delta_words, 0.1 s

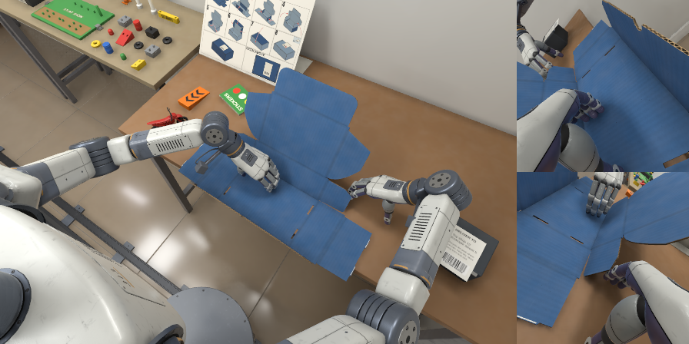R 269 780 330, -10 99 -6, -76 -3 65, 96, tips 15 -12 123, 21 105 124, 4 107 125, -13 107 122, -28 104 102. L -42 792 429, 8 99 10, -84 1 54, 81, tips 14 2 124, 21 -95 125, 4 -94 125, -13 -95 122, -27 -96 106. Base. Camera 1588, -4 86 50, 100 5 0

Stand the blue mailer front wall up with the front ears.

R left 29 down 4 near 21 tipaway 0t500500500i500500500m500500500r500500500l500501499 L left 3 down 13 away 1 tipleft 1 close 3t501498500i501502500m500500500r500500500l500500500 B500500500
